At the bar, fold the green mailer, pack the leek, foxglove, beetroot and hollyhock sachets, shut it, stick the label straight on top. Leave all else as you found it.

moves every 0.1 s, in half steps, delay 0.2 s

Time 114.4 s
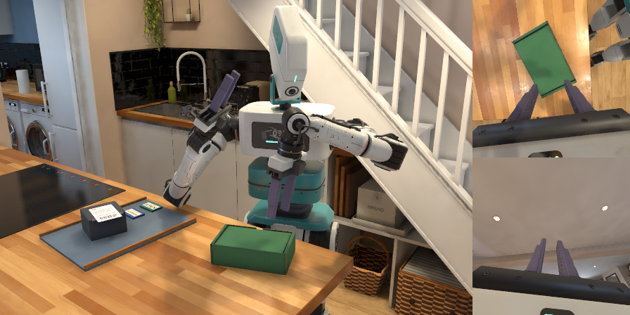C518 R496545561541421455445518418026e443656630 L524636537484599505559505580064e603598550

R436624405531584554500e440462546
R415632422532584560500e444460549
R395636443534582567500e447456550
R377636465539580570500e451454551
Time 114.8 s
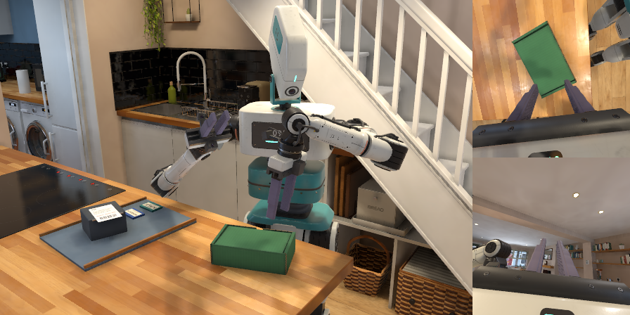C518 R485570539525448418404501470026e430650639 L524637537484599505559505580064e603598550

R364632489542576569500
R356622514544570569500
R352610535546566568500
R358594553548562562500
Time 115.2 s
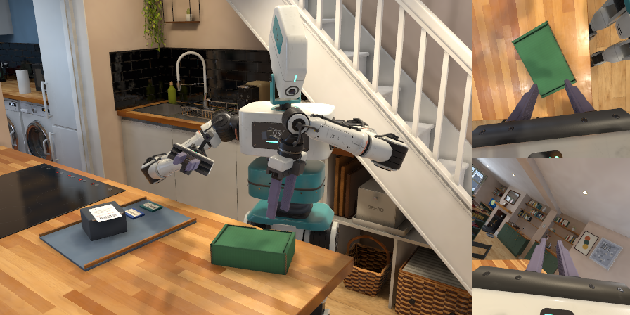C518 R457600533489480403416450520026e420641651 L524637537484599505559505580064e603598550

R366578568549558558500e480462538
R379564576546552552500e480458536
R392548579543544542500
R410536575538538535500
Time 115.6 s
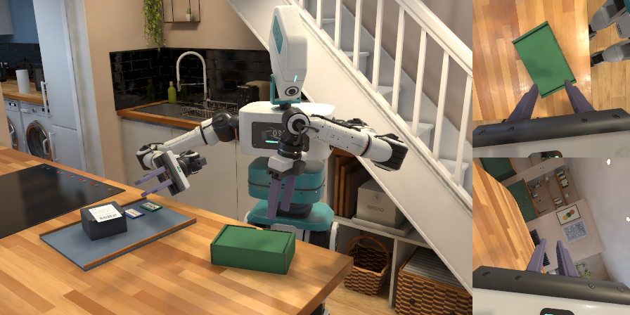C518 R426619546451499413461411523026e414632663 L525637537484599505559505580064e603599550

R428528568534532530500
R448518557527526524500
R465510540519518515500
R479506523511510507500
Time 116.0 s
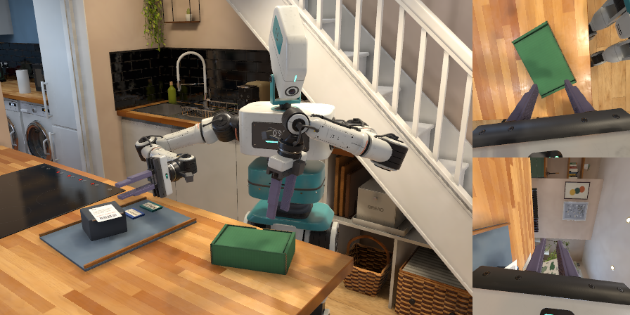C518 R407627562429505430491400503026e412625670 L524637537484599505559505580064e603599550

hold
R499500502500502500500
R500500500
hold
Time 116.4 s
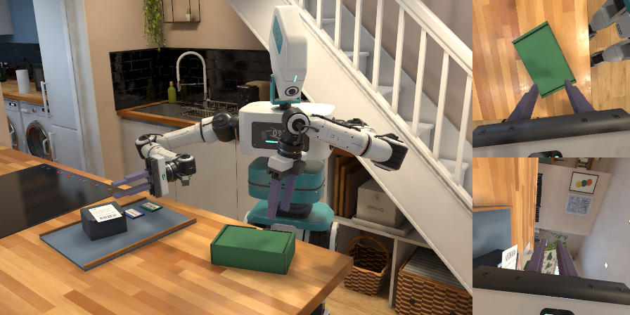C518 R403628567424505435496400496026e411624672 L524637537484599505559505580064e603598550

hold
hold
hold
R501498498
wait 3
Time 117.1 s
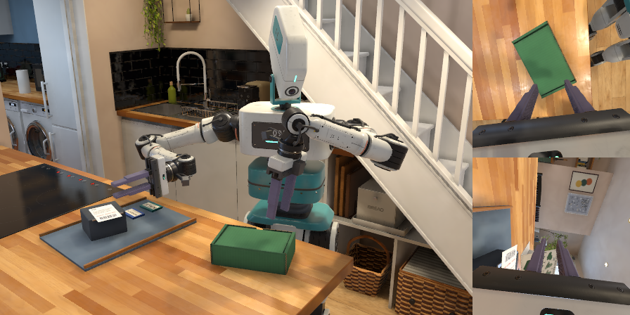C518 R403628567424505435496400497026e411624672 L524637537484599505559505580064e603598550

R500544500e502506501
R500588500
R500604500
R499598502500502500500
R496570507500504500500
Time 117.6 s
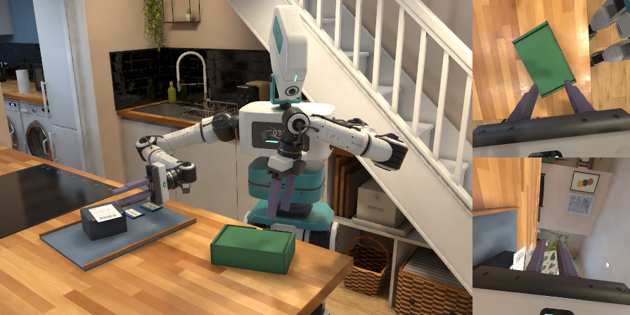C518 R403637567424505435496400497026e412626672 L525637537484599505559505580064e603598550

R490542514500508500500
R484520521501512498500
R481506526501514498500
R481498526502514501500
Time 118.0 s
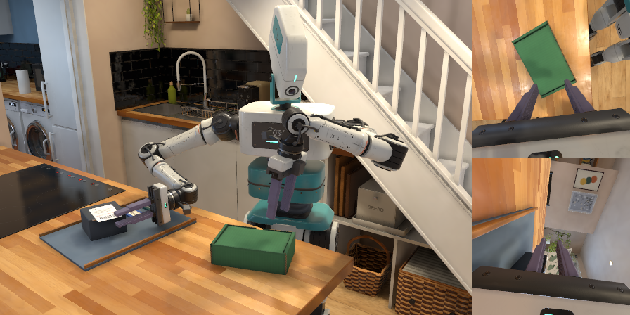C518 R402653568422504438496400497026e414633671 L524637537484599505559505580064e603598550

R483498525502512501474
R492500514
hold
R500500500
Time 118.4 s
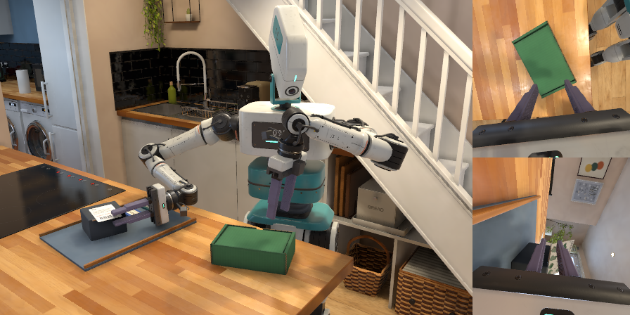C518 R398654574416505446496400497026e414634672 L524637537484599505559505580064e603598550

hold
hold
R500502500499500498500
R498496499491500494500
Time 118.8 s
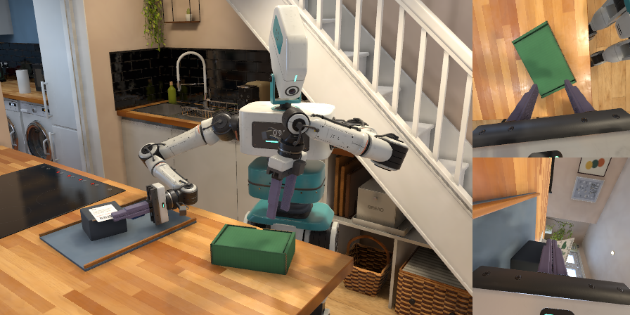C518 R398653574416505447496400497000e414633672 L525637537484599505559505580064e603598550

R498486501484500490500
R497468503479500486500
R495456505475500483500
R494442507477500486500
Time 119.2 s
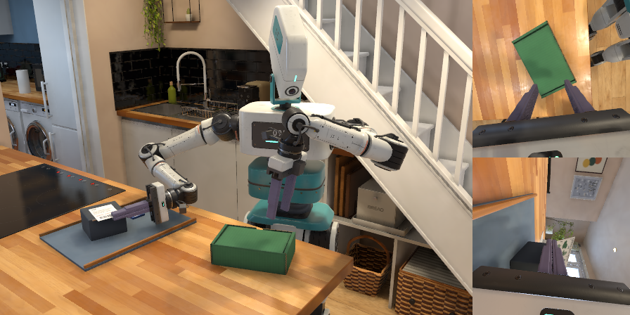C518 R398652575416505446492400504000e414633672 L525637537484599505559505580064e603598550

R500436500484498490500e490468508
R524456457495480495500
R549480409503460497500
R566490391506452500500
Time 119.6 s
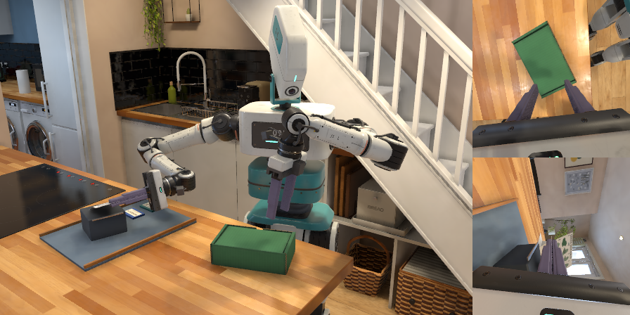C518 R397640575417505445481404519000e412627675 L524637537484599505559505580064e603598550

R578494394508450500500
R588496403508450502500
R591496412505448503500
R597498424505448503500e498494483
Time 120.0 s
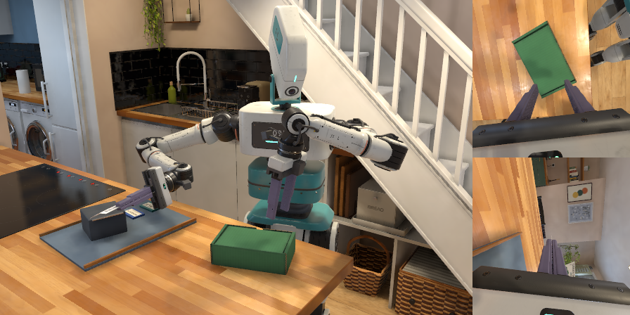C518 R411637554439509421475403508000e412627671 L524637537484599505559505580064e603598550

R600500433507448504500e497490481
R604502443507448506500e500494477
R605502453504448507500e499494479
R604504465502448509500e499490481
